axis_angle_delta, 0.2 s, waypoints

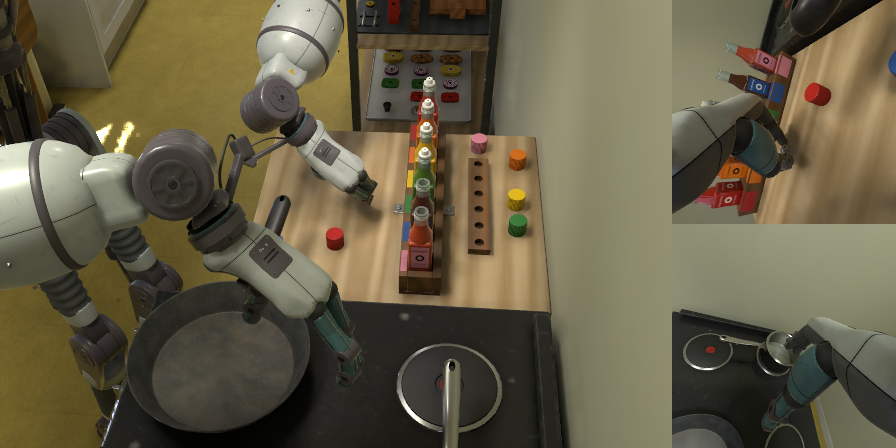R 806 -246 325, 0 0 -100, 100 0 0, 119, tips 21 -14 152, 30 130 154, 6 130 155. L 554 255 34, 8 48 -87, -99 14 -1, 6, tips 21 -40 153, 23 -78 155, 9 -54 84. Base. Camera 1191 -673 1084, -42 56 -71, 83 55 -5

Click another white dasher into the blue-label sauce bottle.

right position: 0.0 0.1 -0.1; rotation: -0.99 0.16 -0.01 0.1; index: 0.0 0.0 0.0; middle: 0.0 0.0 0.0
left position: -0.1 0.4 0.0; rotation: -0.95 0.03 0.32 20.6; gripper: 0.0; thumb: 0.0 -0.4 -0.1; index: 0.0 0.4 -0.1; middle: 0.0 -0.1 0.0
base: 0.0 0.0 0.0
